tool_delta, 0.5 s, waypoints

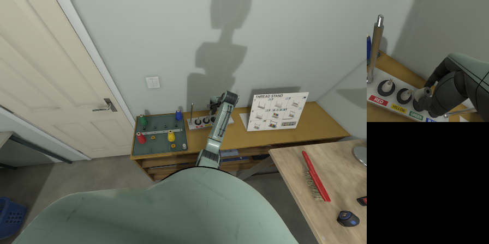R 213 678 600, 0 100 -1, -7 1 100, 11, tips 20 34 149, 22 74 150, 9 54 76, -13 52 67. Base. Head 24 54. Camera 865, 0 81 59, 100 0 0

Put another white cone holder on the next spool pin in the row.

R444536528499499500489t501510497i501489497m500499501r500500500 B500500500
